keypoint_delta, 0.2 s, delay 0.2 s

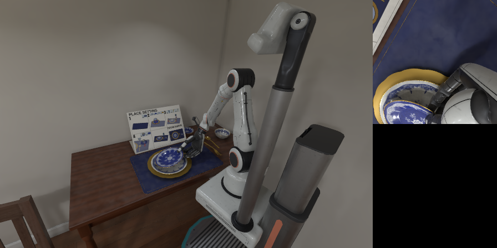R -12 694 937, -82 32 -47, 28 95 16, 0, tips 21 57 176, 28 76 177, 5 75 177, -17 70 171, -39 75 155. Base. Camera 770, 2 46 89, 100 -4 0

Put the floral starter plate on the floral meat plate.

R494493497508531505513529508t503529488i500484493m501493496r500500500 B500500500
